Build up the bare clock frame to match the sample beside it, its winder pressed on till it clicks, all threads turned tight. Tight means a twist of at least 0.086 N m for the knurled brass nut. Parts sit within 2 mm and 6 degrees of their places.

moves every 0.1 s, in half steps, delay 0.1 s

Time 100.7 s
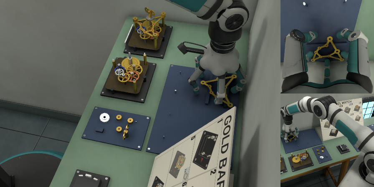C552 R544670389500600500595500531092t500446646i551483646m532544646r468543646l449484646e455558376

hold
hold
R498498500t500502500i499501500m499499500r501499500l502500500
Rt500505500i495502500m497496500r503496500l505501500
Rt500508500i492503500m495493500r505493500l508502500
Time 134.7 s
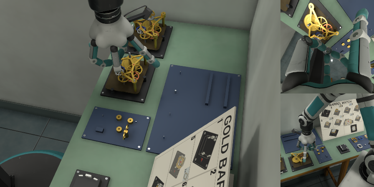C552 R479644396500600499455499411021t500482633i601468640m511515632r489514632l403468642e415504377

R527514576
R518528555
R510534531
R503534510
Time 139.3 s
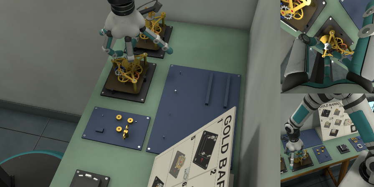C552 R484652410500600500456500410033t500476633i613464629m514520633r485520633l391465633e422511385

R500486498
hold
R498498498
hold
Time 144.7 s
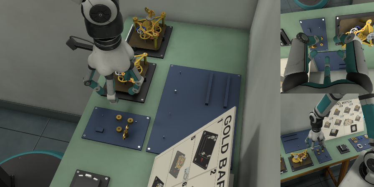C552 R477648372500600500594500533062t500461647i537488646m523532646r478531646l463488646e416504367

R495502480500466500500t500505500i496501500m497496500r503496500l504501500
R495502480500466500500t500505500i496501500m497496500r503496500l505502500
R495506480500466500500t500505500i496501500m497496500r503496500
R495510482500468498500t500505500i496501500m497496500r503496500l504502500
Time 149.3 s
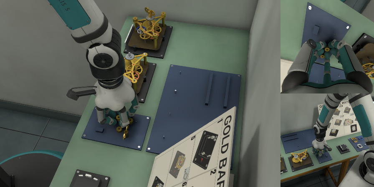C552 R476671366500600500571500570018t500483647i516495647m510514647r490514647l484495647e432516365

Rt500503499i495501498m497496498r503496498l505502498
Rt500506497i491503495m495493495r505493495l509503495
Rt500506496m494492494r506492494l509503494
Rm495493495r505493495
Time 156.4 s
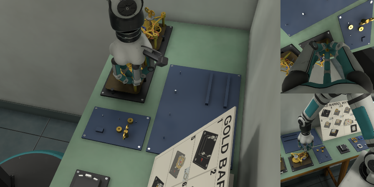C552 R488655387500600500400500506011t500487646i512496646m508510646r492511646l488496646e426512375

R498500498500588500500
R496500498500604500500
R496500498500604500500m494495496r504494496
R496500498500606500500
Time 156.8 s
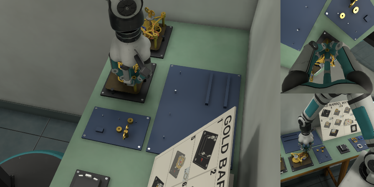C552 R488655387500600500428500569011t500487646i512496646m508510646r492511646l487496646e426511375

R496500498500606500500
R496500498500604500500
R498500498500604500500
R498500498500604500500
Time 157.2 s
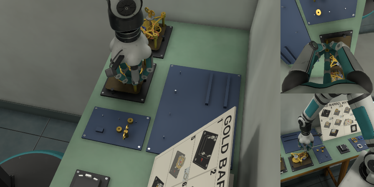C552 R487655387500600500499500600011t500487646i511496646m508510646r491511646l487496646e426511375

R498500498500604500500
R498500498502606500500
R498500498502606500500
R498500498500604500500
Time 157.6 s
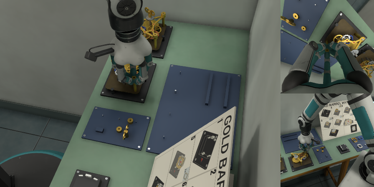C552 R487655387500600500577500564011t500487646i512496646m508511646r492511646l487496646e426511375

R498500498500604500500
R498500498500604500500
R498500496500606500500
R498500496502606500500
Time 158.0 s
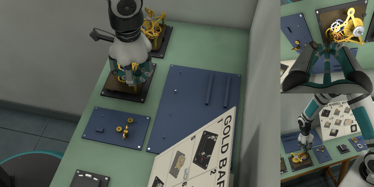C552 R487655387500600499600500500011t500487646i512496646m508511646r492511646l487496646e426512375

R496500496502604500500
R496500496500604500500
R496500496500604500500
R496500498500604500500
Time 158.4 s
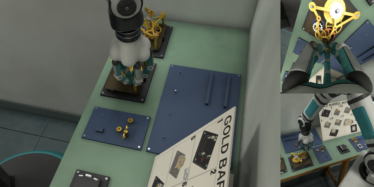C552 R487655387500600500571500429011t500487646i512496646m508511646r492511646l488496646e426511375

R496500496500606500500
R496500496500606500500
R496500496500604500500m493495496l509500496
R496500498500604500500
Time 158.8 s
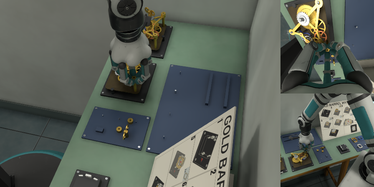C552 R488655387500600500499500400011t500487646i512496646m508511646r492511646l488496646e426511375

R496500498500606500500
R496500496502606500500t500505497i492503495m494495496r504495497l508502495
R496500498502604500500t500502499i496501498m497498499r502498499l503501498
R496500498500604500500t500501500i501500500m501500500r500501500l500501500
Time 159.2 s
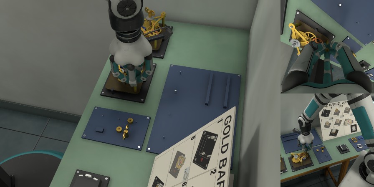C552 R488655387500600500428501430011t500486646i513496646m508511646r492511646l487495646e426511375

R496500498500578500500t500499500m501501500l499500500
R496500498500534500500i501500500r499501500
Rt500499499m500501500r499501500l499499500
R498498498500500500500t500499499i501500499m501502500r498502500l499499499
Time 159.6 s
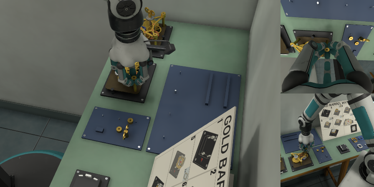C552 R487655387500600500409500459014t500484647i514495647m509512646r492512646l486495647e426511375

Rt500499499i502500499r499501500l498499499
R500498498500472500500l499499500
R500500498500430500500i501500500
R498500498500404500500
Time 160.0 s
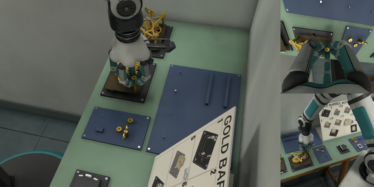C552 R487655386500600500421500438017t500483646i516495646m510513646r491513646l484494646e426512375

R498498498500396500500
R498498500500396500500
R500498500500396500500
R500498498500396500500l499500500
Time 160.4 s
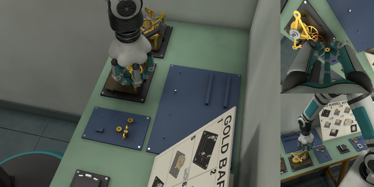C552 R487655387500600500488500401017t500483646i516494646m510513646r491513646l484494646e426512375

R498498498500396500500t500500501r499501500
R498498498500394500500t500499501i501500500m501501500
R498498498500394500500
R498498498500396500500
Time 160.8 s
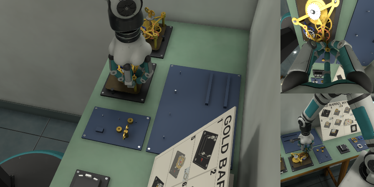C552 R487655387500600500563500422019t500482646i517494646m510514646r490514646l483494646e426512375

R498498498500396500500r500501500
R500498498500396500500r500501500
R500500498500396500500r500501501
R498500498500396500500
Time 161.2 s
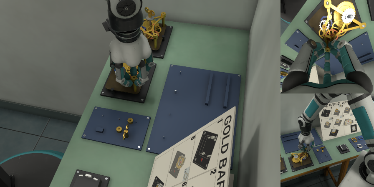C552 R487655386500600500599499489020t500482647i517494646m511514646r490515646l483494646e426512375

R498498498500396500500
R498498498500396500500
R498498500500394500500
R498498500500394500500
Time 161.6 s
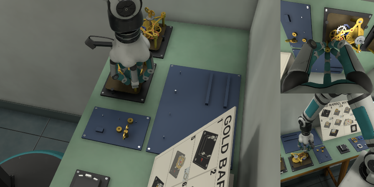C552 R487655386500600500578500563020t500482647i517494646m511514646r490515647l483494646e426511375

R498498498500396500500
R500498498500396500500
R500498498500396500500
R498498498500396500500
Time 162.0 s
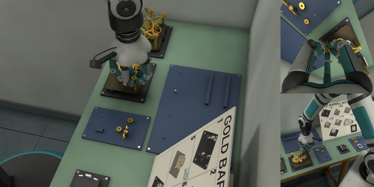C552 R487655386500600500510500600020t500482647i517494646m511514646r490515647l483494646e426512375

R498498498500396500500
R498498500500394500500
R498500500500394500500
R498500498500396500500
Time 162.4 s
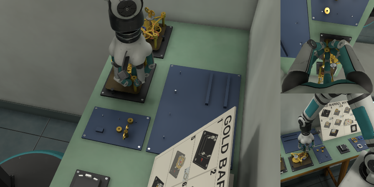C552 R487655387500600500436500577020t500482647i517494646m511514646r490515647l483494646e426512375

R498498498500396498500t500503500i498501500m499499500r501497500l502501500
R498498498500396498500t500505500i496501500m498497500r503496500l504502500
R498498498500408500500r503496500l504502500
R498498498500448500500t500501499r501499499l502501499
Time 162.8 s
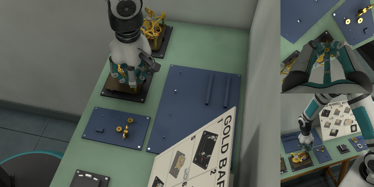C552 R487655386500600500401500512014t500485647i514495646m509512646r492512647l485495647e426512375

R498500498500484500500t500503498i497501498m498497498r503496497l504502497
Rt500506496i493502495m496494495r505493494l509503494
Rm496495496r505493496
R498496498500514500500t500504498i497501498m498498498r502496498l505502497
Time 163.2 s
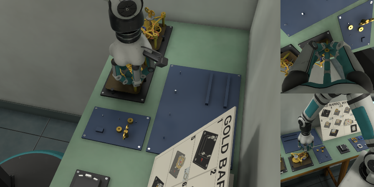C552 R487656387500600500400500505011t500486646i512496645m508510645r492511645l487495646e426512375

R498496498500552500500
R498496498500588500500m499498499
R498498498500604500500r503496497
R498498498500606500500t500505498i496502498m497497498r503495497l507502497
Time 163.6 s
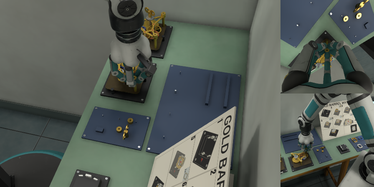C552 R487655387500600500418500558011t500486646i513495645m508510645r493511646l486496646e426512375

R496496498500604500500t500505497i495502497m496496497r504493496l508502496
R496496498500604500500r503493496
R498498498500604500500
R498498498500604500500
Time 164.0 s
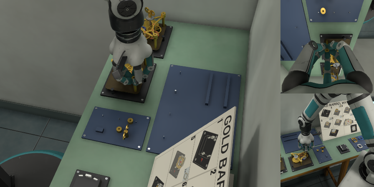C552 R487655387500600500483500599011t500487646i512496645m508511645r493511646l486496646e426512375

R496496498500604500500
R496496498500606500500
R498498498500606500500
R498498498500604500500
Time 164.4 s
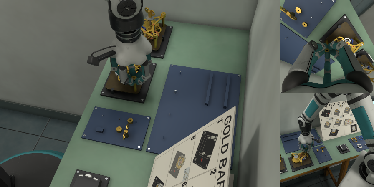C552 R487655387500600500559500581011t500487645i512496645m508511645r493511646l487496646e426512375

R496496496500604500500
R496496496500604500500
R496498498500604500500t500504498m497495497r503492496l508501496
R496498498502604500500l507501496
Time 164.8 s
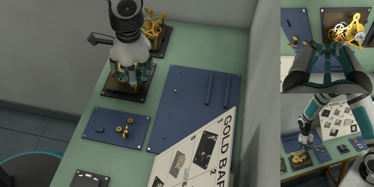C552 R487655387500600500599500516011t500487645i513496645m508511645r493512646l487496645e426512375

R496496498502606500500i495502498
R496496498500606500500
R496498498500604500500m496494496
R496498498500604500500
